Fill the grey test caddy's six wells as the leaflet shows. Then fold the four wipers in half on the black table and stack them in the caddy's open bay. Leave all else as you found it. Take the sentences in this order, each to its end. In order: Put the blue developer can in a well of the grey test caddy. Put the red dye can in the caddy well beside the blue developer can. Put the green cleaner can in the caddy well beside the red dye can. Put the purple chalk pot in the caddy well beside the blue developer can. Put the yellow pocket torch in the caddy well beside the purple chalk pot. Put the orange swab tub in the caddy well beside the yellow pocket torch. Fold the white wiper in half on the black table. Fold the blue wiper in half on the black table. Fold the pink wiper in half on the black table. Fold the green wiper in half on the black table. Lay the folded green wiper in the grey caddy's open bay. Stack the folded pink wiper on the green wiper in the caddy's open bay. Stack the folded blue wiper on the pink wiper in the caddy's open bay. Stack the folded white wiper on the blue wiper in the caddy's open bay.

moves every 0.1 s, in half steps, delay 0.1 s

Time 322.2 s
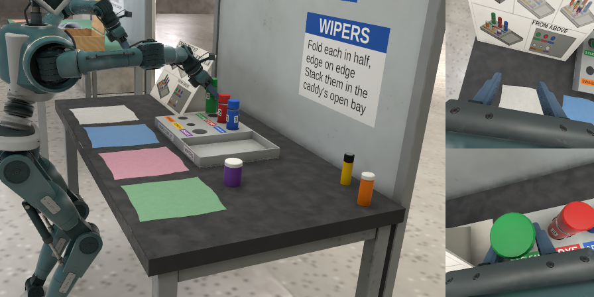C520 R501632751559576527541500409045e446578666 L408602797545587520541500409065e326561835

R503500501
hold
hold
R500502500
R504504500
R507510501
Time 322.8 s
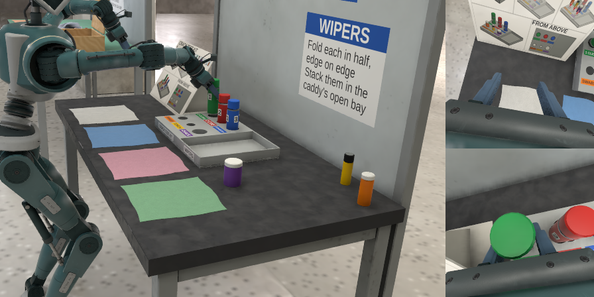C520 R502632751559576527542500409045e446578666 L408602797545587520541500409065e326561835

R505512502
R502516499
R500516500
R500512500
R500506500
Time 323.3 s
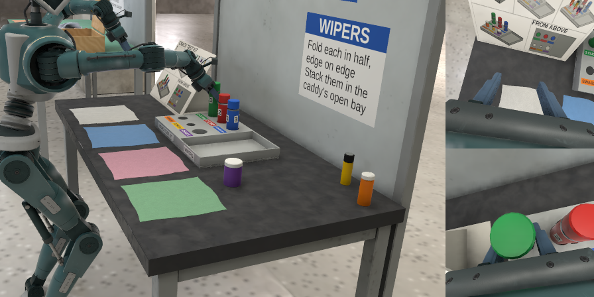C520 R503636751559576527541500409045e446580667 L408602797545587520541500409065e326561835

R500502500
hold
hold
R498502501
R500506500
R500512500
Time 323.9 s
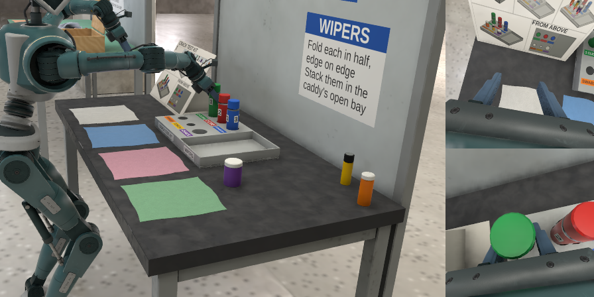C520 R503638752559576527542500409045e446581668 L408602797545587520541500409065e326561835

R500514500
R500516500
R499516498
R499512498
R500508500
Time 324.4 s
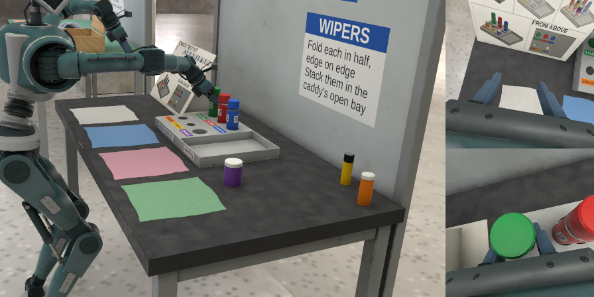C520 R503642751559576527542500409045e446583668 L408602797545587520541500409065e326561835

hold
hold
R498502501500500500517
hold
R500502500
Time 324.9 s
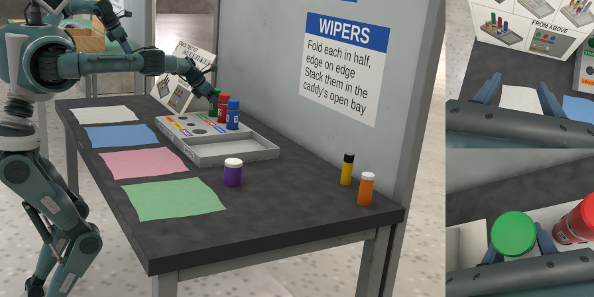C520 R503643751559576527542500409057e446583668 L408602797545587520541500409065e326561835

hold
hold
hold
hold
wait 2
R492490497
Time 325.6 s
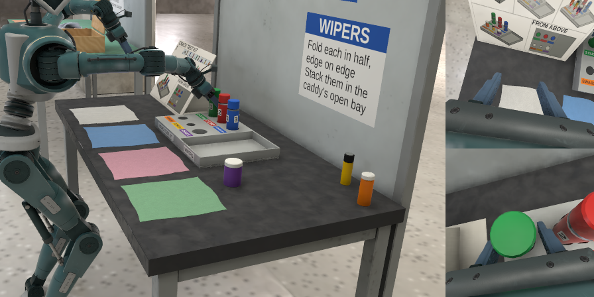C520 R503643751559576527542500409062e446583668 L408602797545587520541500409065e326561835

R484478492
R473462487
R463452483
R455442479
R452438476
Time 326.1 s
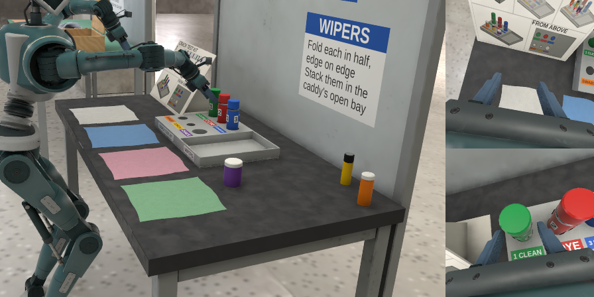C520 R495632748559576527542500409062e446577661 L408602797545587520541500409065e326561835

R456442471
R461452462499500503520
R469466450498502505500
R479478437498506505500e490478444
R487490425499508507500
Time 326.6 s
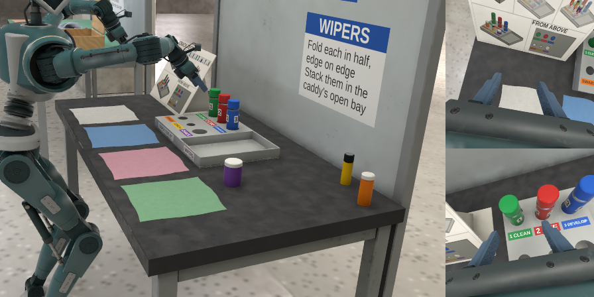C520 R485620736558578525540500408082e444569648 L408602797545587520541500409065e326561835

R492498417497508508500
R495504413497508508500
R495504413497506508500
R495502413497506508500
R493502414497508508500
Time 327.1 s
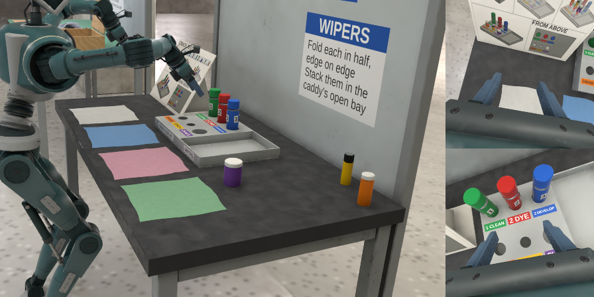C520 R483620713554582520534501406082e439570629 L408602797545587520541500409065e326561835

R493504414497508508500
R495502413499508507500
R495502413499508507500
R493502414497508508500
R493502414497508508500e458508444
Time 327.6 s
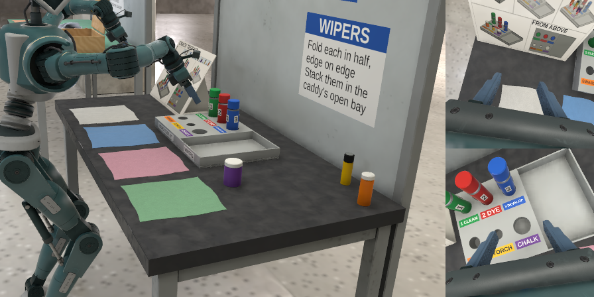C520 R481621689549586514526501404082e430574611 L408602797545587520541500409065e326561835

R494502416497508508500e457512446
R496502415497508508500
R495502413497508508500
R495500420499506507500
R495500429499506507500
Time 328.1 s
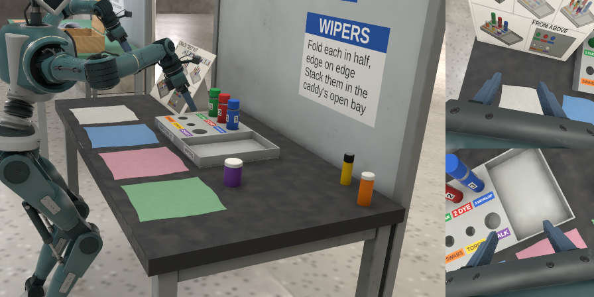C520 R480621667544589510520501402082e418580597 L408602797546587520541500409065e326562835

R497502445498506505500
R498502464
R499500481
hold
hold
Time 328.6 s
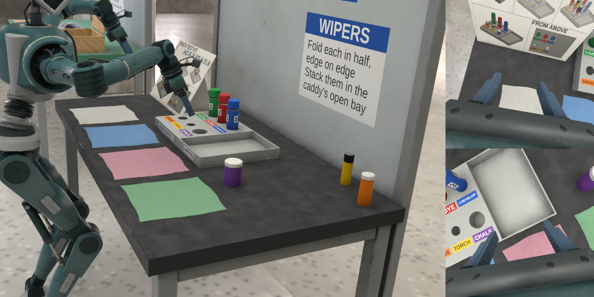C520 R479621658542590508517500401082e413583593 L408602797545587520541500409065e326562835

hold
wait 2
B500497500
B500493500
B500488500
B500483500
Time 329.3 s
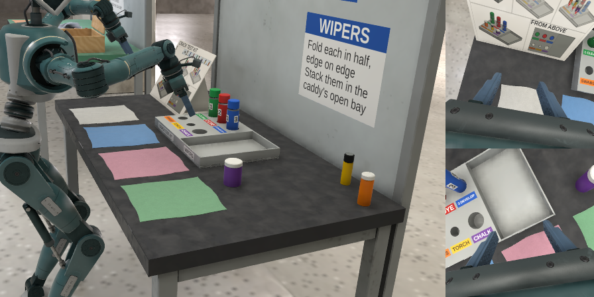C520 R480621655542590507517500401082e414583591 L409602795546587520541500409065e327562832

B500479500
B500475500
B500471500
B500468500
B500466500
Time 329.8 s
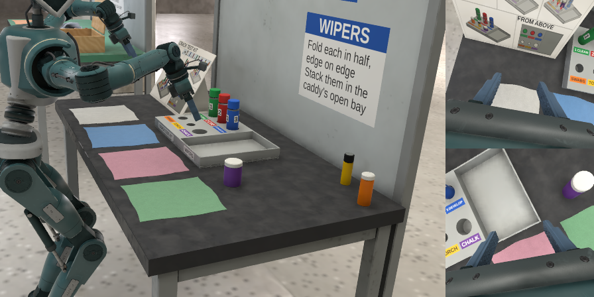C520 R485621644542590507517500401082e418583581 L414602784546587520541500409065e331562823

B501465501
B501463501
B500463500
B500463500
B500464500
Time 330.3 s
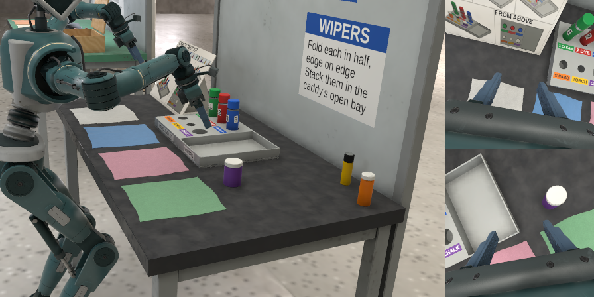C520 R494621624542590508517500401082e428583560 L423602764545587521541500409065e341562801

B500465500
B500468500
B500471500
B500474500
B500478500
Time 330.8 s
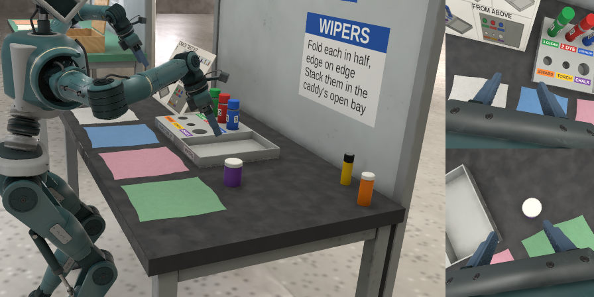C520 R501621609542590508517500402082e435583545 L430602749545587521541500409065e348562786

B500482500
B500487500
B500492500
B500496500
hold
